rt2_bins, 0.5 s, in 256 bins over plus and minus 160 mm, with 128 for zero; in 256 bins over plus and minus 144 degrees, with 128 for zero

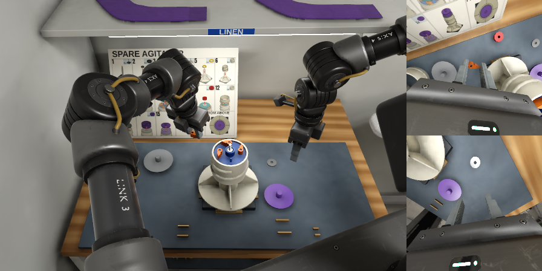R 490 -209 134, 0 0 -100, 64 -77 0, 49. L 660 39 134, 17 -21 -96, -78 -62 0, 27. Base. Camera 27 221 814, 65 -22 -73, -34 -94 -2

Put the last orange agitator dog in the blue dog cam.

0 128 128 128 128 128 128 142 70 124 194 128 128 138 216 128 128 128
